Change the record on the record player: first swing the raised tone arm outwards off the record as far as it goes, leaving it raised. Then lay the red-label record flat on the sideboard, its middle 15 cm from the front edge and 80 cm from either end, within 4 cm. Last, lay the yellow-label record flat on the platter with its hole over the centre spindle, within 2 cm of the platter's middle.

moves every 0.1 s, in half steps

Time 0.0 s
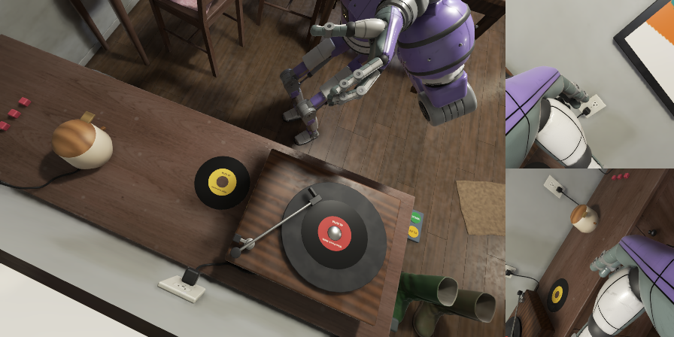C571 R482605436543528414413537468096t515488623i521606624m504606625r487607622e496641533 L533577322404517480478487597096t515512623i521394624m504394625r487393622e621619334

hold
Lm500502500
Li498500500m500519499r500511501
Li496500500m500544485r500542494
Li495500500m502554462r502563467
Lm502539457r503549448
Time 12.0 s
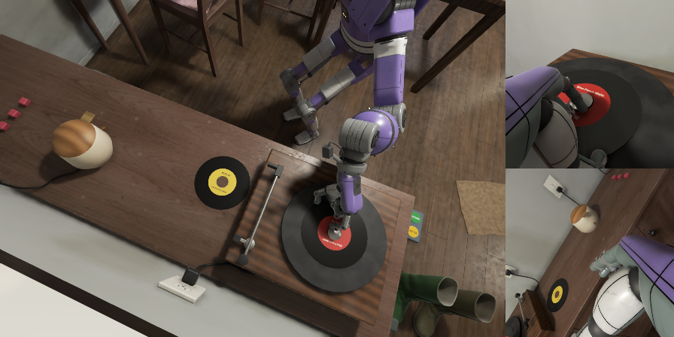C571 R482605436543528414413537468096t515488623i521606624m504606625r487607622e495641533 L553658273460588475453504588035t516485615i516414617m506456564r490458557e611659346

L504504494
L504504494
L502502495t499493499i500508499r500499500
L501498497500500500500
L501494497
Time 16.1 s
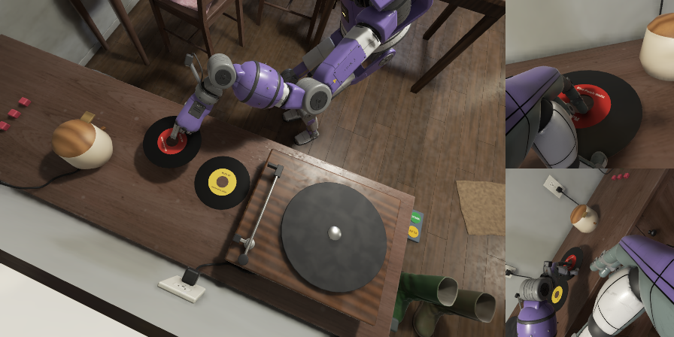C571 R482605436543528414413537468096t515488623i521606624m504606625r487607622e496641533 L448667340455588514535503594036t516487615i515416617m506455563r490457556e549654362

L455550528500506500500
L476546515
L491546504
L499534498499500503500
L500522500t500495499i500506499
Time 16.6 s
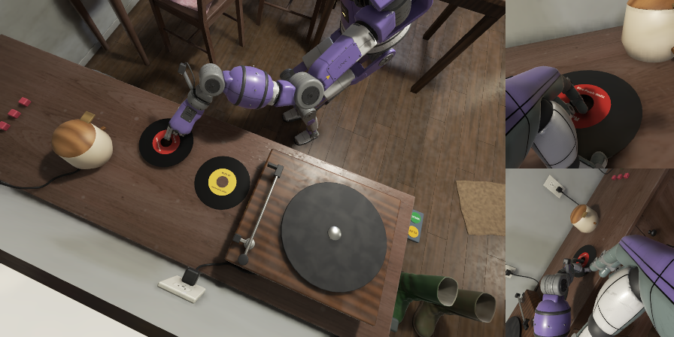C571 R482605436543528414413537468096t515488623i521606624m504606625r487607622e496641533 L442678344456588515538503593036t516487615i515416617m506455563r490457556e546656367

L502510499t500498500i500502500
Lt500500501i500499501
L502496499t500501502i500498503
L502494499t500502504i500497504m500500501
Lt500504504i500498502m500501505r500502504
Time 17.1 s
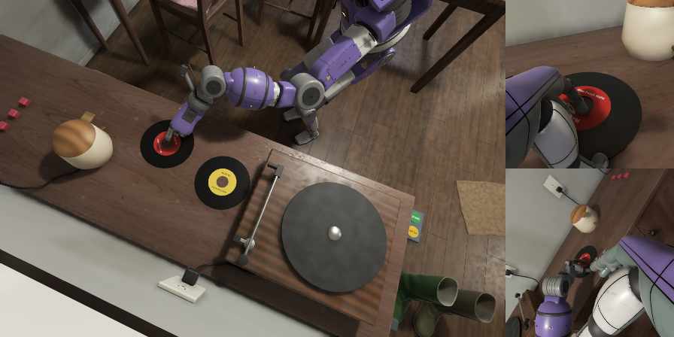C571 R482605436543528414413537468096t515488623i521606624m504606625r487607622e496641533 L442679344455588515538504592039t516488617i515414620m506455563r490457556e547656367

Lt500504503m500502507r500503506
L502500499t500504501m500501507r500503507
Lt498503500m500500505r500501505
L500498500t498502500
L500482500
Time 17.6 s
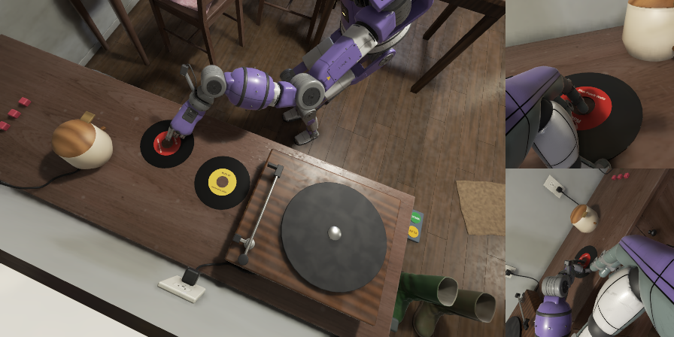C571 R482605436543528414413537468096t515488623i521606624m504606625r487607622e496641533 L442679344455588515538504592043t515493620i515413621m506457572r490460564e547656367

L502462499t500499498i500503496m500500502r500500502
L509448492500498500500t501497497i500502500
L523446482502494499500t501495499i500505500m500499500r500499500
L546458465502490499500t500499497i500501498m500500501r500500501e525496467
L566480450502486499500t500498500i500503498m500500499r500500499e544508460
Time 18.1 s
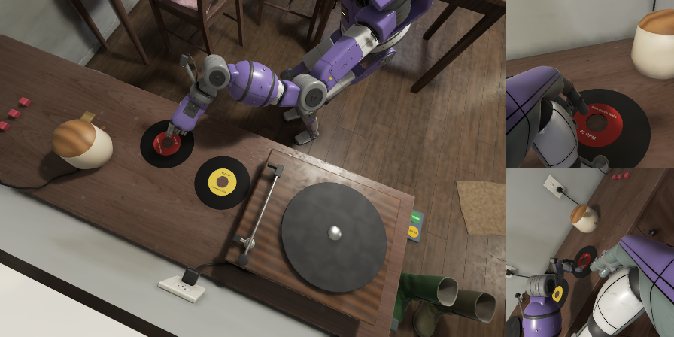C571 R482605436543528414413537468096t515488623i521606624m504606625r487607622e496641533 L446667341454588514535503594038t515489618i515417620m506456574r490459565e549654363

L575494442502484499500t500495500i500505499m500500497r500500497
L577498441502484499500t500501500i500498500m500500501r500501500
L577498441501484497500t500499499i500500499m500500501r500500501
L575498442501484497500t501496499i501503499m500500498r500499498
L577500441502484499500t501493499i501507499r500500497
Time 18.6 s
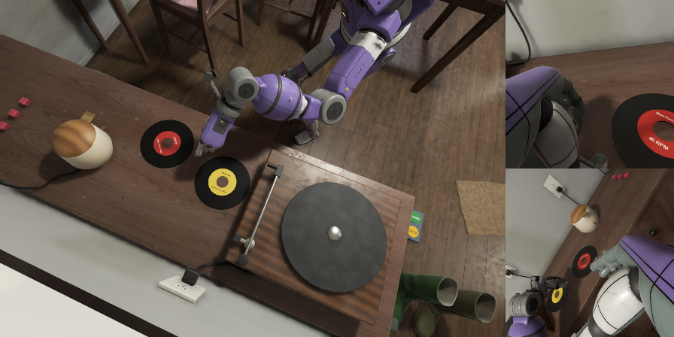C571 R482605436543528414413537468096t515488623i521606624m504606625r487607622e496641533 L467666326454588508521502598035t515488617i515419617m506456574r490460565e564658354

L574500444502484499500t500503500i500497500m500500501r500500502
L564506451502486499500t499506498i499494499m500500503e551504476
L549516462500488500500i499494499e543504484
L528528479
L509530492
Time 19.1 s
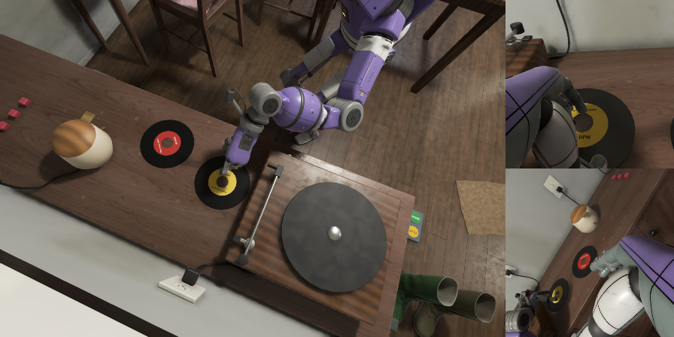C571 R482605436543528414413537468096t515488623i521606624m504606625r487607622e496641533 L484669313453588503508501600038t515489614i515417616m506456574r490459566e576660349

L500520500
L500508500
hold
L500500500
L498502501t500502504i500497504
L499514498502498499500t500502503
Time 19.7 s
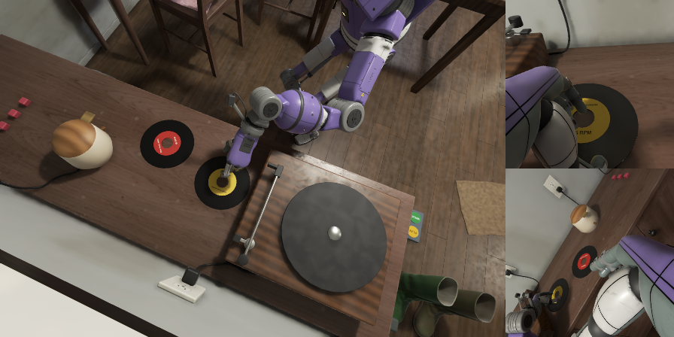C571 R482605436543528414413537468096t515488623i521606624m504606625r487607622e496641533 L484672313453588503508501600040t515491615i515415617m506456574r490459566e577661350

L501526497
L501530497t500501501
L501528497
L500524500
L500518500
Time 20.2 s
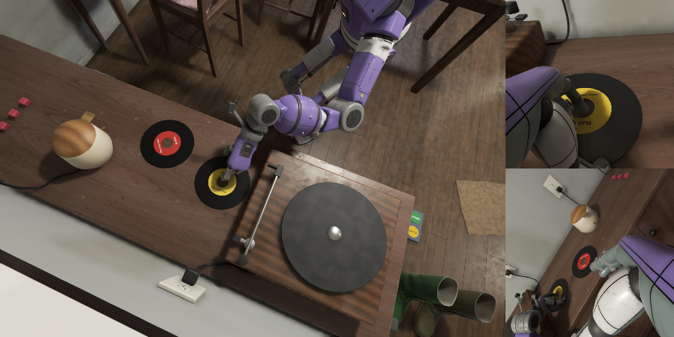C571 R482605436543528414413537468096t515488623i521606624m504606625r487607622e496641533 L484679312453588503507500600043t515492618i515413620m506456574r490459566e578663351

L500512500
L500506500t500498497i500503496
L498510501t500495492i500505492
L496516500t500495492i500505492
L496512500t501495493i501504493
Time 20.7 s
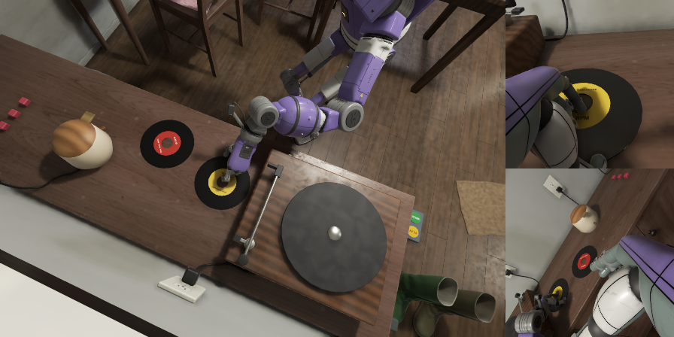C571 R482605436543528414413537468096t515488623i521606624m504606625r487607622e496641533 L484681312453588503507500600038t516489612i515416613m506456574r490459566e578664352

Lt499498502i500504502r500500499
Lt499495503i501508503m500500498r500500498
L500502500t499493503i501511502m500500497r500500497
Lt499492500m500500497r500500497
Lt499492499i501510498m500500497r500500497
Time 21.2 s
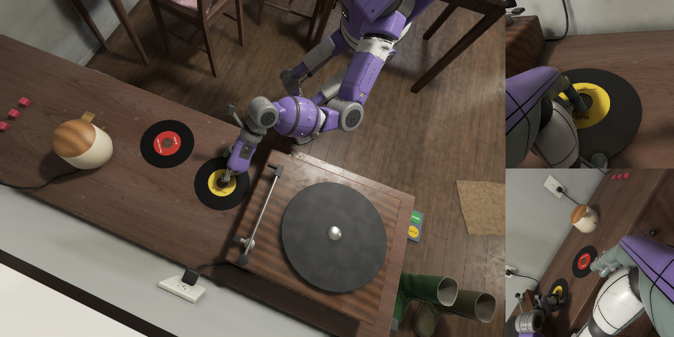C571 R482605436543528414413537468096t515488623i521606624m504606625r487607622e496641533 L484681312453588503507501600038t516489613i515417614m506456571r490459563e578664352

Lm500500497r500500497
L499500503
L499494503m500500497r500500497
L498484501
L500476500m500500497r500499497
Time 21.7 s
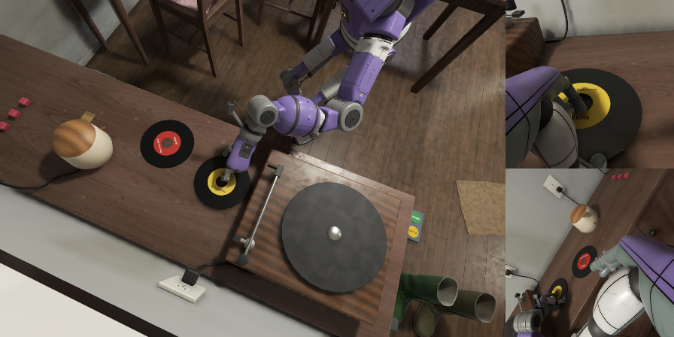C571 R482605436543528414413537468096t515488623i521606624m504606625r487607622e496641533 L484680312453588503507500600038t515489613i515417614m506456567r490459559e578664352

L500466500
L500464500t500491499m500500497r500499498
L500476500
hold
L499498498m500499499r500499499
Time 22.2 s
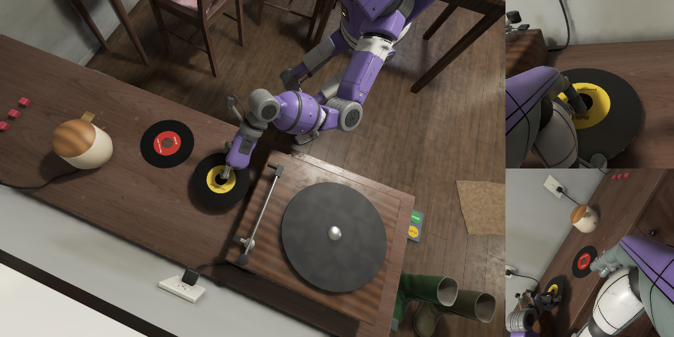C571 R482605436543528414413537468096t515488623i521606624m504606625r487607622e496641533 L484673312453588503507500600038t515489613i515417614m506456563r490458556e576662351

hold
L500496500
L501478502e498488490
L500456500
L502432499
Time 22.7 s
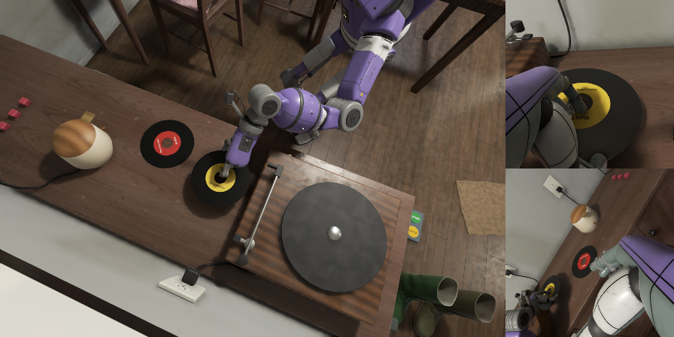C571 R482605436543528414413537468096t515488623i521606624m504606625r487607622e496641533 L484667312453588503507500600038t515489613i515417614m506455562r490457555e575660349

L502410499
L504398498
L509402496499498498500
L535426481499492498500
L564458462500486500500
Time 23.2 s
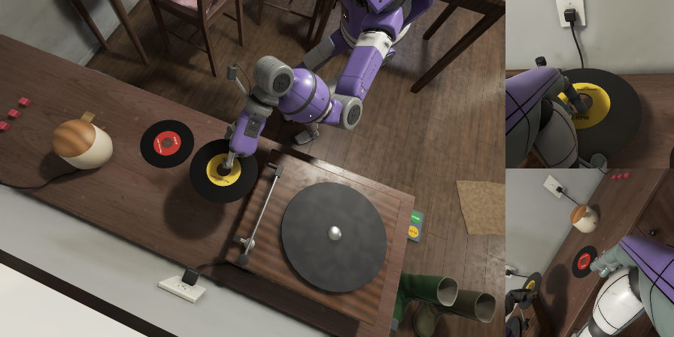C571 R482605436543528414413537468096t515488623i521606624m504606625r487607622e496641533 L489644309453588500503501600038t515489613i515417614m506455562r490457555e570649345

L581482450500482500500e554494475
L586498448500480500500e564498477
L588502447500480500500
L587504450500480500500
L588504447500478500500
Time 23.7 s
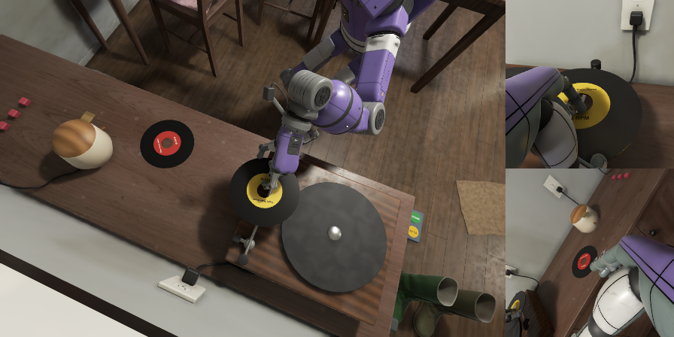C571 R482605436543528414413537468096t515488623i521606624m504606625r487607622e496641533 L511643297453588493486501599038t515489613i515417614m506455562r490457555e586649340

L588504447500478500500
L586504448499480498500
L586502448499480498500
L588502447499480498500
L586504448499480498500
